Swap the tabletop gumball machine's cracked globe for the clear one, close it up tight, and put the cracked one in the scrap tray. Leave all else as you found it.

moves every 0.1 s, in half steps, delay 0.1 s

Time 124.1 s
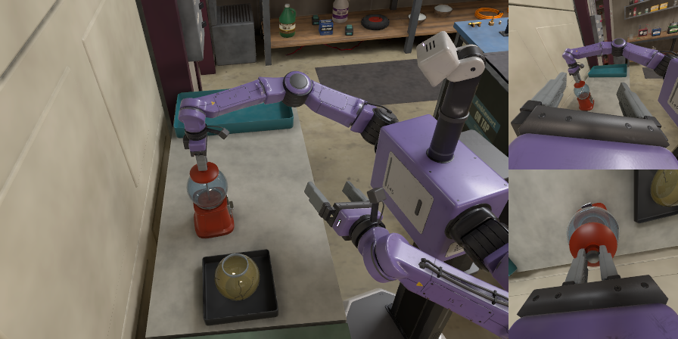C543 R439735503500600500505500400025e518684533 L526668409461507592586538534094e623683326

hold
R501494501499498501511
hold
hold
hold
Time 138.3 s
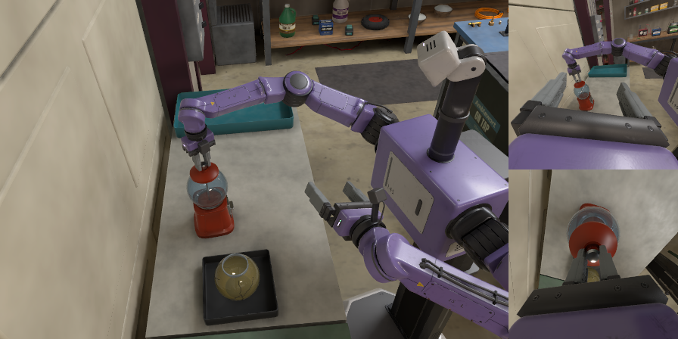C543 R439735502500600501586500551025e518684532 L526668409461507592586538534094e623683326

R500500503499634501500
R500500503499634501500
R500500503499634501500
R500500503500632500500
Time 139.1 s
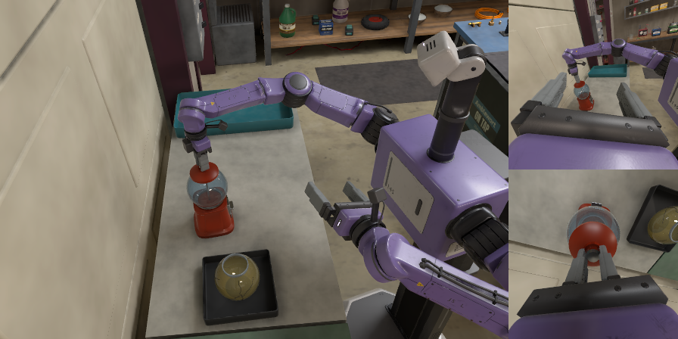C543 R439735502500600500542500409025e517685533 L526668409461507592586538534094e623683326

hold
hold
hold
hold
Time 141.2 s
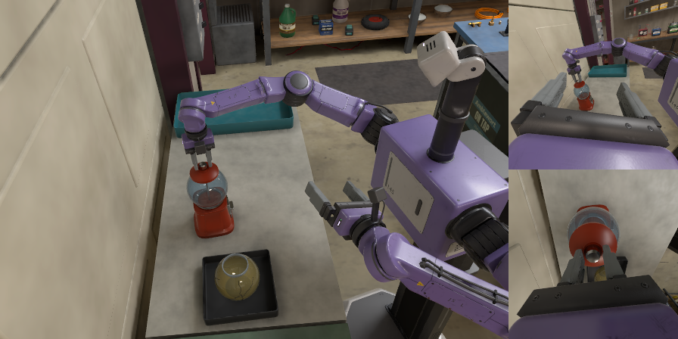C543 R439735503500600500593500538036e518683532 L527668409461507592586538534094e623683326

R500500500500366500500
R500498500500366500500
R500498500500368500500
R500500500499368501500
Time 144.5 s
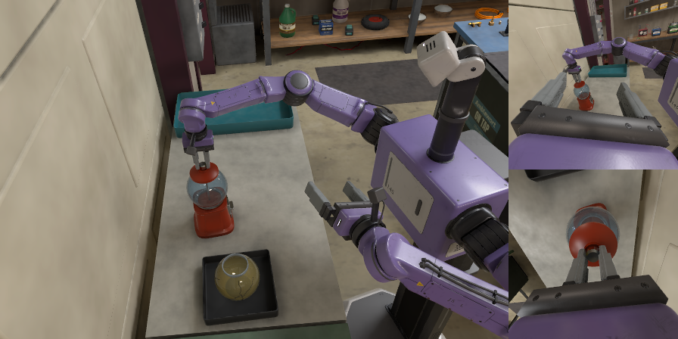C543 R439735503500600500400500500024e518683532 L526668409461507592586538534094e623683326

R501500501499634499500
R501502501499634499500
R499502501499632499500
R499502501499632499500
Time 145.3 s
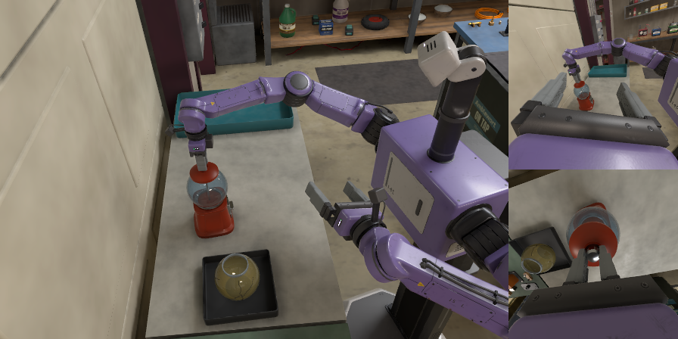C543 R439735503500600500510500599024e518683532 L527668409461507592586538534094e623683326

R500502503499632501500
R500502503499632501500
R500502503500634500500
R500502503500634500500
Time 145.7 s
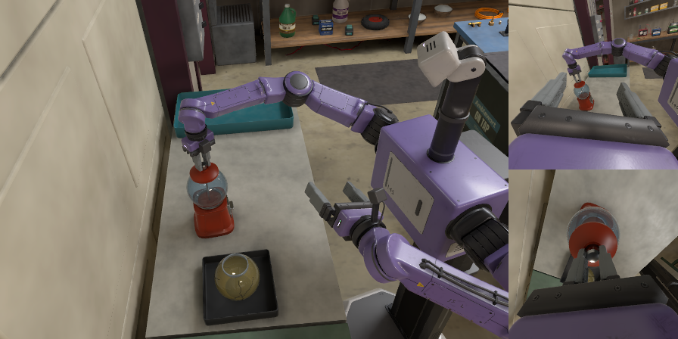C543 R439735502500600500580500560024e518684532 L527668409461507592586538534094e623683326

R500502503499634501500
R500502503499632501500
R500502503499632501500
R500502503500634500500
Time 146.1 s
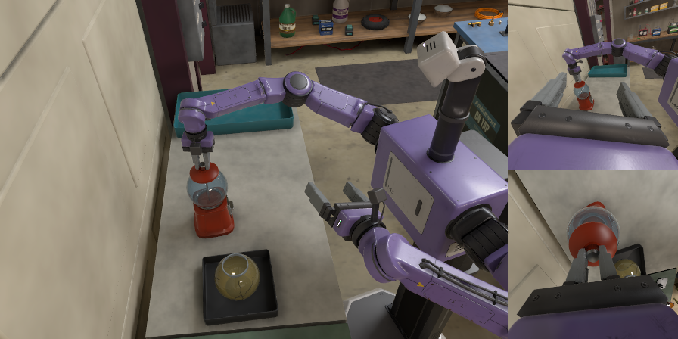C543 R439735502500600500598500481024e518684533 L526668409461507592586538534094e623683326

R500502503500634500500
R500502503499634499500
R500502503499632499500e501496499
R500502503499626499500
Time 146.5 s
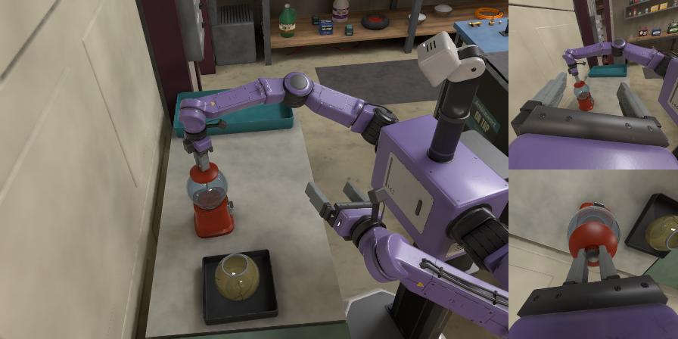C543 R439736502500600500551500414024e518685533 L527668409461507592586538534094e623683326

R500502503499586499500
R501502501499542499500
hold
R501502501500502500500
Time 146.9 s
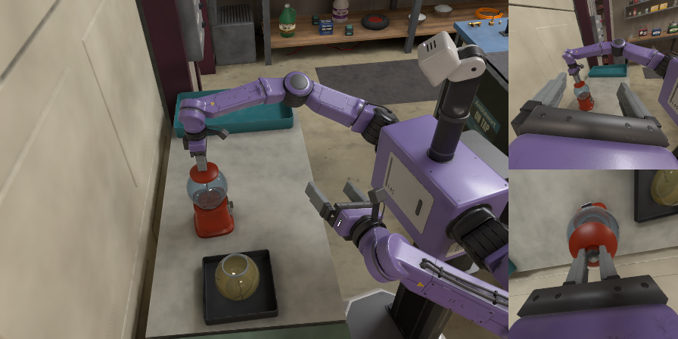C543 R439736503500600500505500400024e518684532 L527668409461507592586538534094e623683326

hold
hold
R501500501
R501500501500498500512
hold
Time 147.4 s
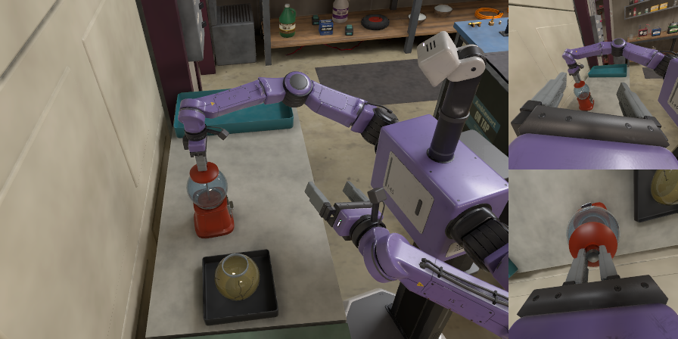C543 R439736503500600500504500400025e518684532 L526668409461507592586538534094e623683326

hold
R500498500
R500498500500492500500
R500498500500454500500
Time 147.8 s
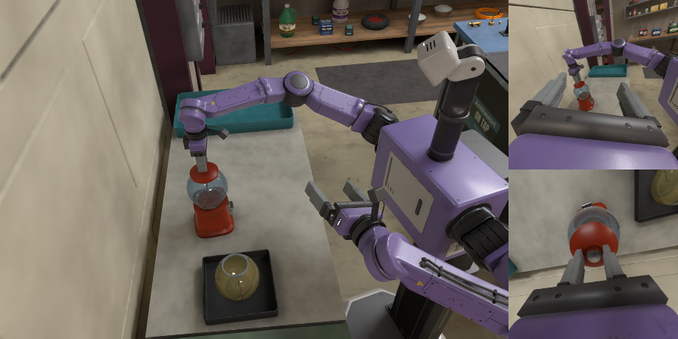C543 R439736503500600500505500400036e518684533 L527668410461507592586538534094e623683326

R500500500500410500500
R500500500500378500500
R500500500500368500500
R500500500500366500500
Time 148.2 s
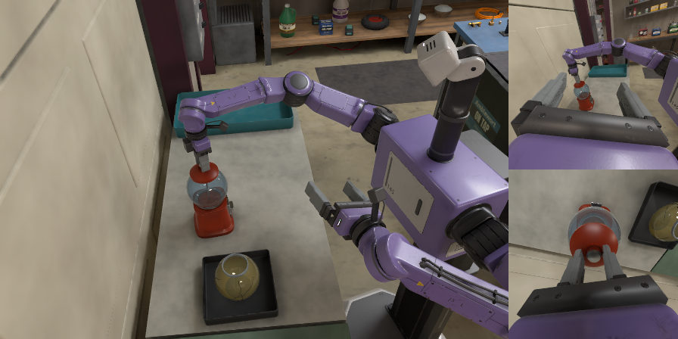C543 R439735503500600500557500418036e518684532 L527668410461507592586538534094e623683326

R501500499500368500500
R501500499500368500500
R500500500501368501500
R499500501501366501500
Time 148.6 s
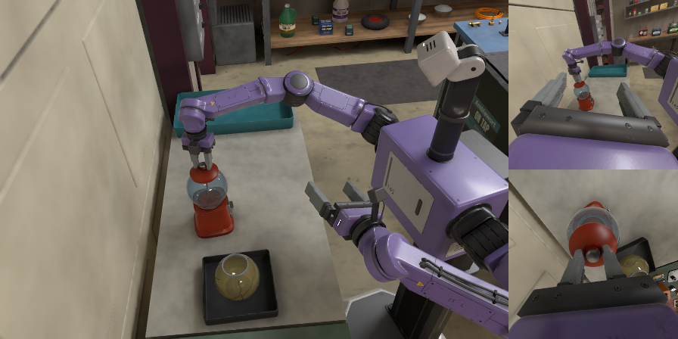C543 R439735503500600500599500486036e518684532 L527668409461507592586538534094e623683326

R500500500500366500500
R500500500500366500500
R500500500500368500500
R500500500500368500500
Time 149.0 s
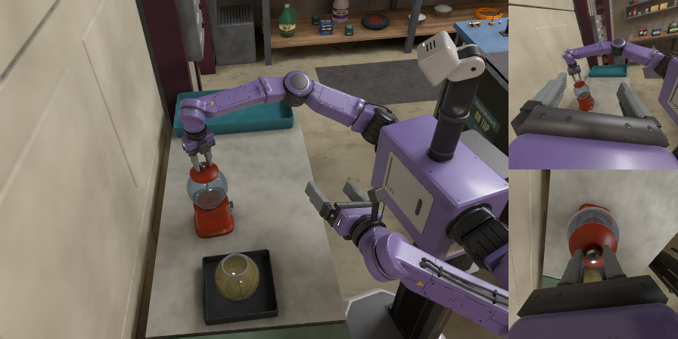C543 R439736503500600500576500565036e518683532 L527668409461507592586538534094e623683326

R500498500500368500500
R500498500500366500500
R500498500499366501500
R500500500499366501500
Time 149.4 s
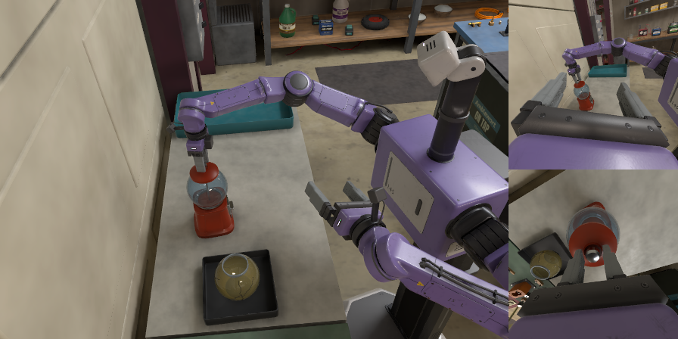C543 R439735503500600500503500600036e518683532 L527668409461507592586538534094e623683326

R501500501501368501500
R501500501501368501500
R500500500500368500500
R500500500500366500500
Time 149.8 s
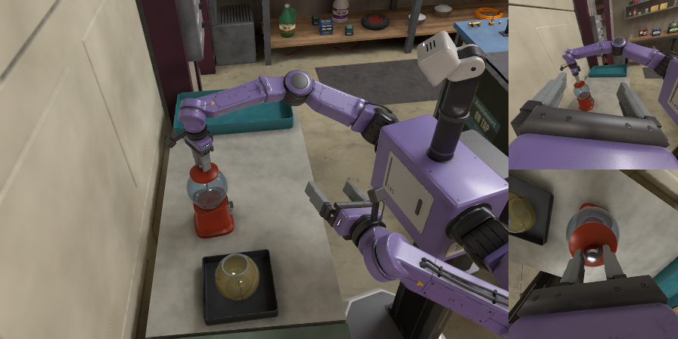C543 R439735503500600500428500570036e518683532 L527668409461507592586538534094e623683326

R500500500500366500500
R500500500500366500500
R500500500500368500500
R500500500500368500500
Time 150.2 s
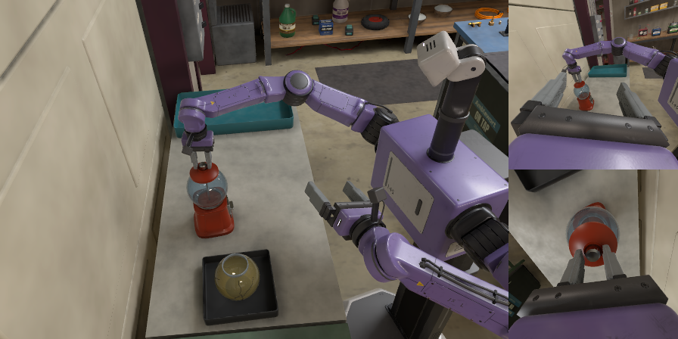C543 R439735503500600500400500493036e518683532 L527668409461507592586538534094e623683326

R501500499500368500500
R500498500500366500500
R500498500500374500500
R500500500500412500500
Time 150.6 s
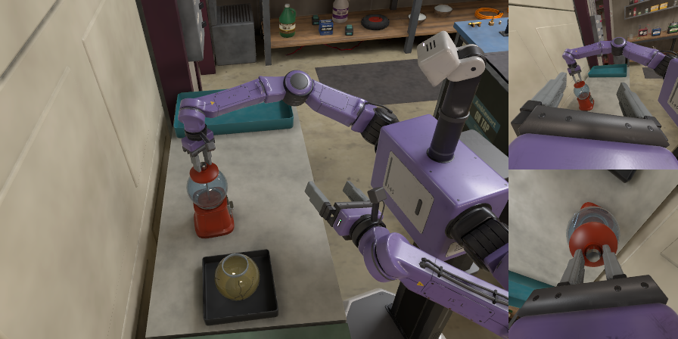C543 R439735503500600500438500422036e518683532 L527668409461507592586538534094e623683326

hold
hold
R501500501500500500464
hold
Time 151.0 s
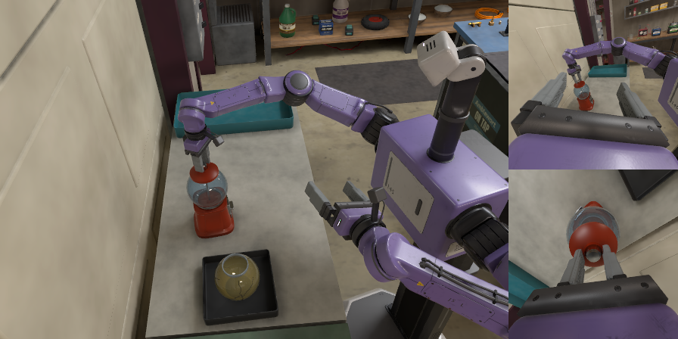C543 R439736503500600500462500407031e518683532 L527668409461507592586538534094e623683326

R501498501
hold
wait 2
R501502501500500500507
R501504501500506500500
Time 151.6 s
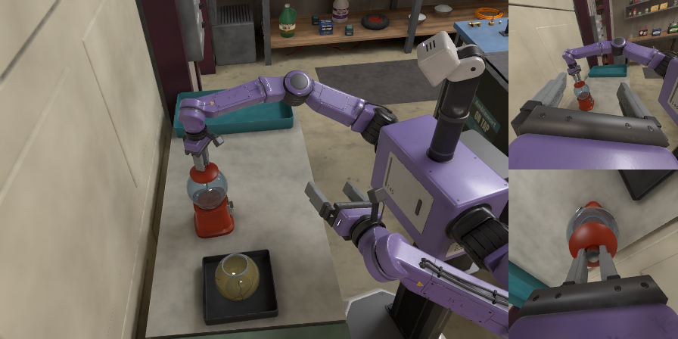C543 R439736503500600500462500408025e518683532 L526668409461507592586538534094e623683326

R501504501500546500500
R501504501500590500500
R501504501500622500500
R501504501500632500507
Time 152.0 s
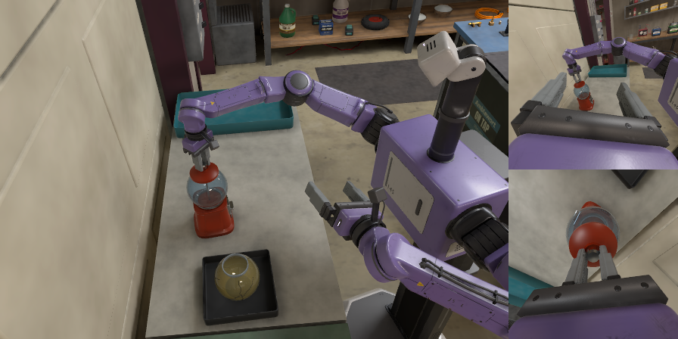C543 R439736503500600500433500426025e518683532 L527668409461507592586538534094e623683326

R501504501500634500500
R501504501499626499500
R501504501499588499500
R501504501500544500500
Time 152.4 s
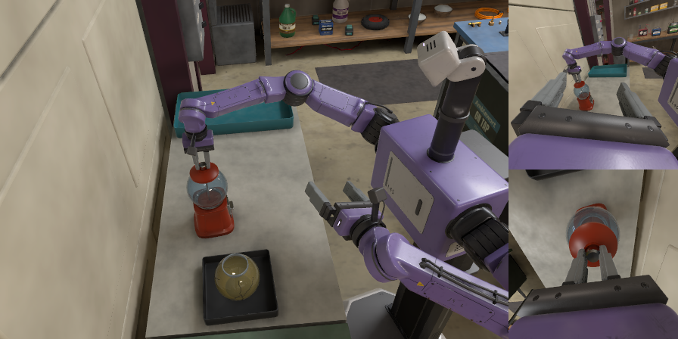C543 R439736503500600500400500496025e518683532 L527668409461507592586538534094e623683326

hold
hold
hold
R501504501500546500500
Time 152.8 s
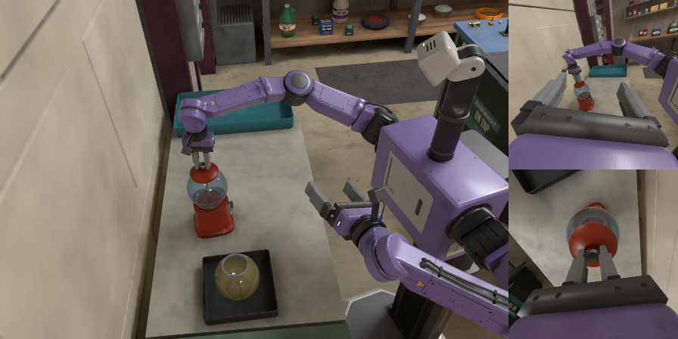C543 R439736503499600500400499506025e518683532 L527668409461507592586538534094e623683326

R501504501499592499500
R500504500499626499500
R500504500499632499500
R499504501500634500500
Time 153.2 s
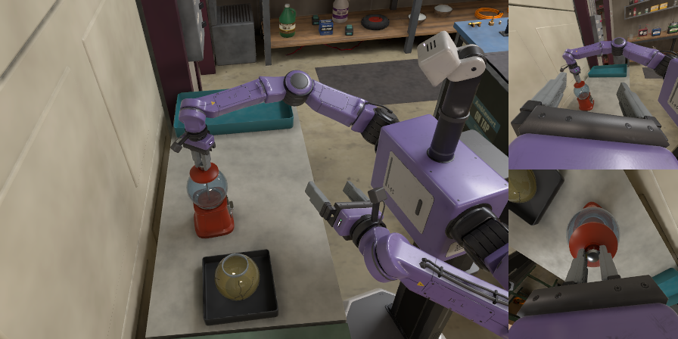C543 R439736503499600500418500557025e518683532 L527668409461507592586538534094e623683326

R499504501500626500500
R499504501499588499500
R499504501499544499500
hold
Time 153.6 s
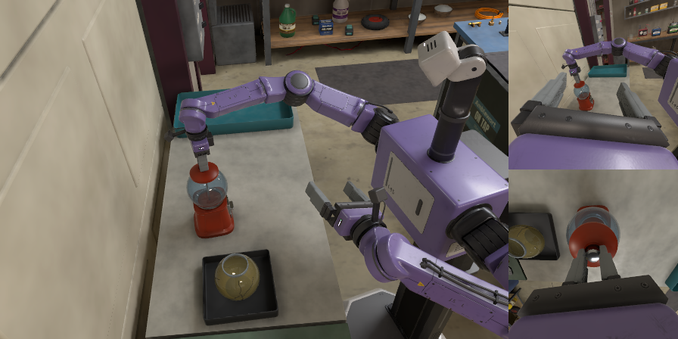C543 R439736503499600500472500596025e518683532 L527668409461507592586538534094e623683326

hold
hold
R499504501500546500500
R499504501500594500500
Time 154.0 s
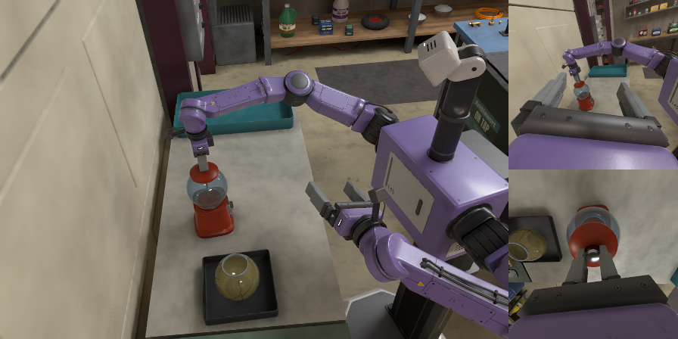C543 R439736503499600500475500597025e518683532 L527668409461507592586538534094e623683326

R499504501500626500500
R499504501499632499500
R500504503499634499500
R500504503499626499500
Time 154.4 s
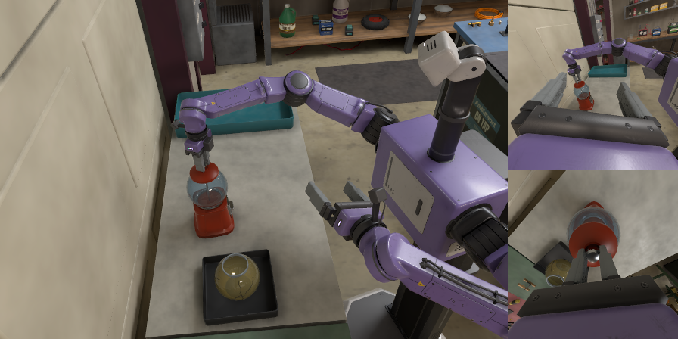C543 R439736502499600500547501588025e518684533 L527668409461507592586538534094e623683326

R500504503500588500500
R500504503500544500500
hold
hold
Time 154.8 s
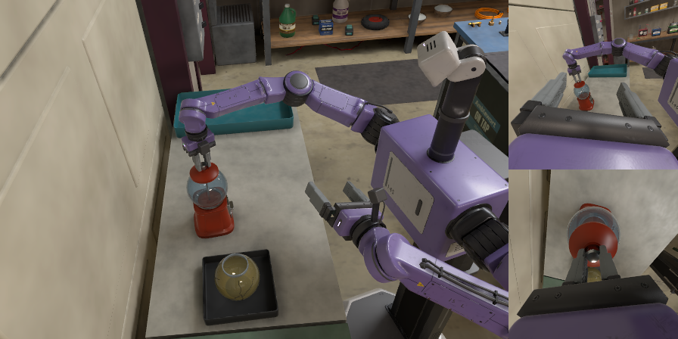C543 R439736502499600500583501555025e518684533 L527668409461507592586538534094e623683326

hold
R500504503500546500500
R500504503499592499500
R500504503499626499500
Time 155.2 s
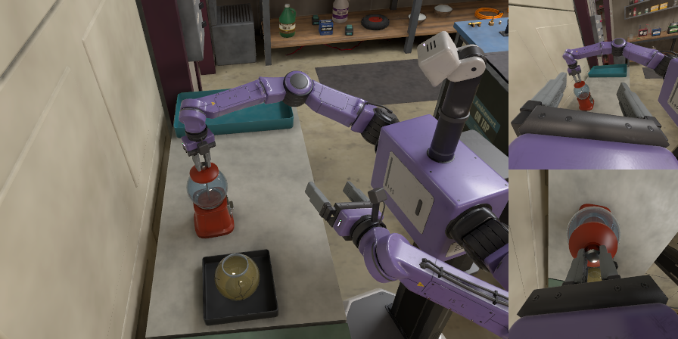C543 R439736502499600500591501542025e518684533 L527668409461507592586538534094e623683326

R500504503499632499500
R500504503501634499500
R500504503500626497500
R500504503500588497500
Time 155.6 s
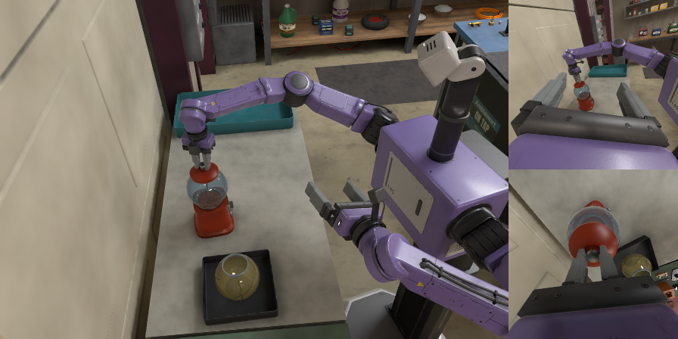C543 R439736503500600500593500463025e518684533 L527668409461507592586538534094e623683326

R500504503500544500500
hold
hold
R499502501500502500500
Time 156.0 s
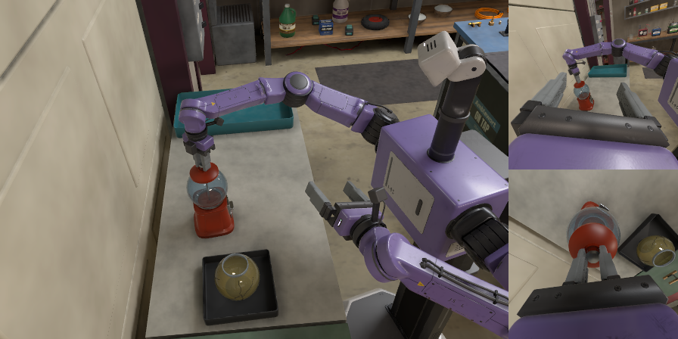C543 R439736503500600500579500439024e518685533 L527668409461507592586538534094e623683326

R499504501500502500490
hold
R499506501500506500500
R499508501500528500500
R499508501500550500500
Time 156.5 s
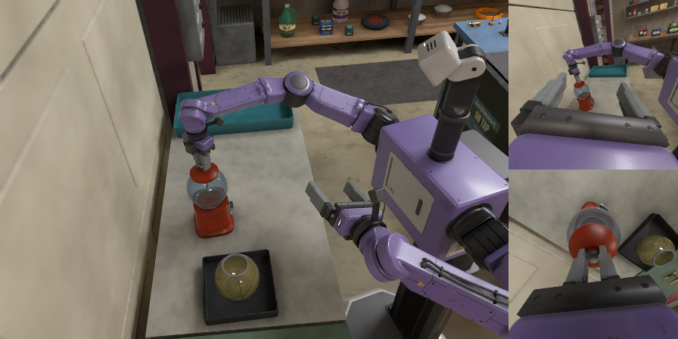C543 R439736503500600500579500438024e518685533 L527668409461507592586538534094e623683326

R499508501500546500500
hold
hold
hold
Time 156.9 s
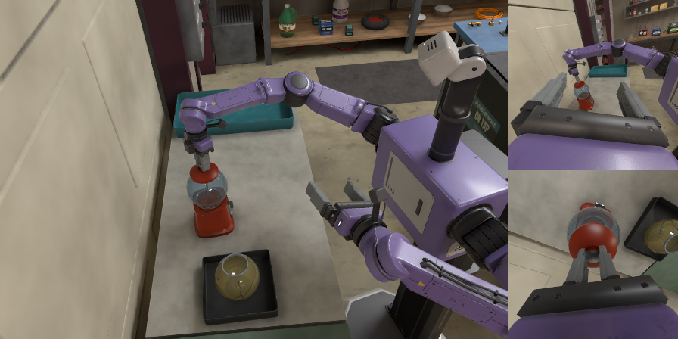C543 R439736503499600500563500422024e518685533 L527668409461507592586538534094e623683326

R499508501500516500500
R499508501500528500500
R499508501500526500500
hold
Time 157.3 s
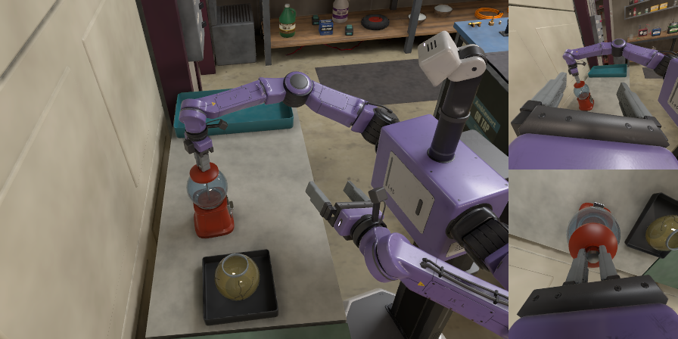C543 R439736503499600500557500418024e518685533 L527668409461507592586538534094e623683326

hold
hold
R499504501
R499500501500506497532
hold
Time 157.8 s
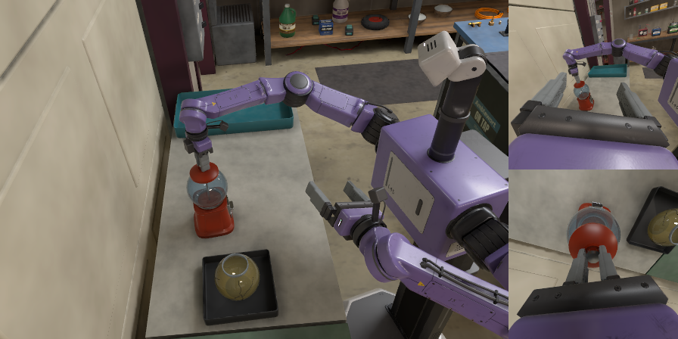C543 R439736503499600500554500416024e518685534 L527668409461507592586538534094e623683326

hold
R500500500500502500500
R501494499
R501478499
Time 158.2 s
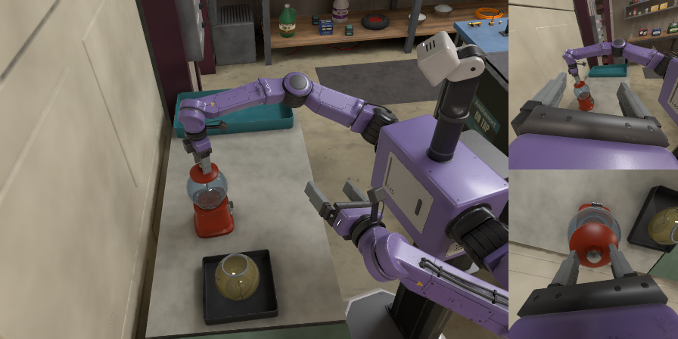C543 R439736503500600500552500414056e518685533 L526668409461507592586538534094e623683326

R504458501500500503500
R520436517499500513500e533462543
R543424533499500524538
R571430553499500533500
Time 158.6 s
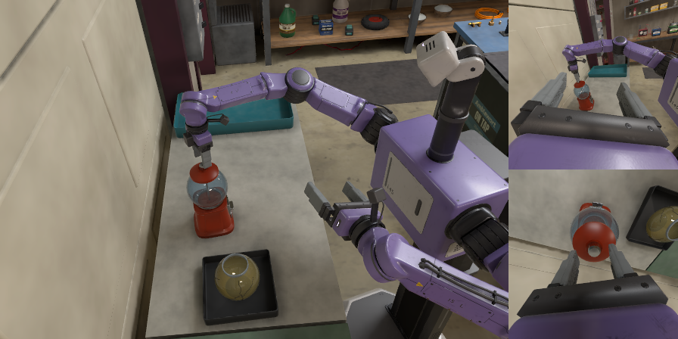C543 R441728504496600500552502414056e519682534 L526668409461507592586538534094e623683326

R587446563499500535500
R587468563496500535500
R573480554496500535500
R550492538498500534500
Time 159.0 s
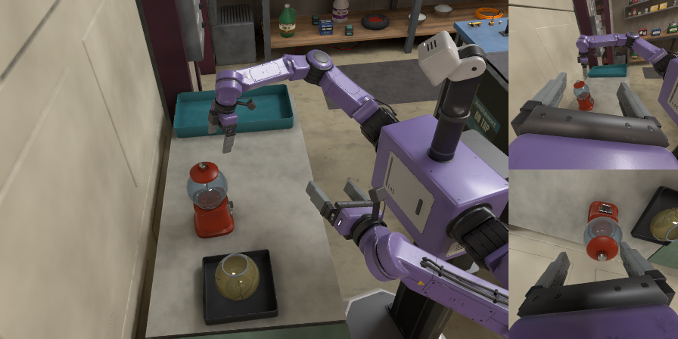C543 R456719515473596498550512414094e536681559 L527668410461507592586538533094e623683326

R530496524499500533500
R514498511499500521500
hold
R501500501501500501500
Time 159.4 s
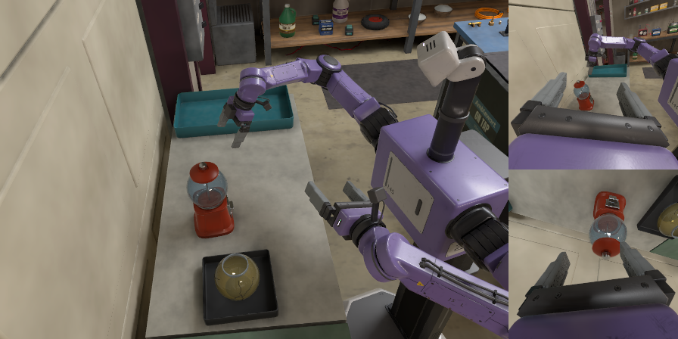C543 R461718519456590497547520414094e547692572 L527668409461507592586538534094e623683326

hold
hold
hold
hold
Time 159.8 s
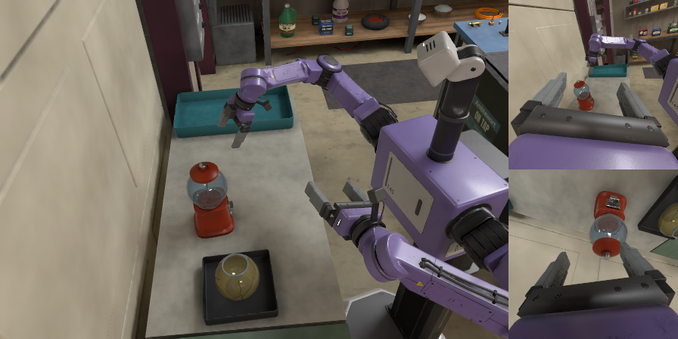C543 R461718519456590498547521414094e547693572 L526668409461507592586538534094e623683326

hold
hold
hold
hold
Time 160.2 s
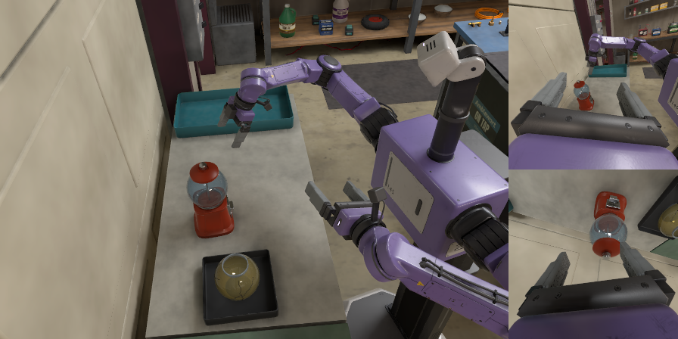C543 R461718519456590498547521414094e547693572 L527668410461507592586538534094e623683326

hold
hold
hold
hold
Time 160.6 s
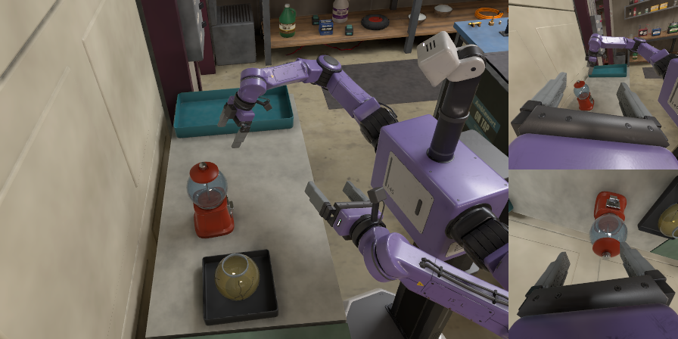C543 R461718519456590498547521414094e547693572 L527668409461507592586538534094e623683326

done
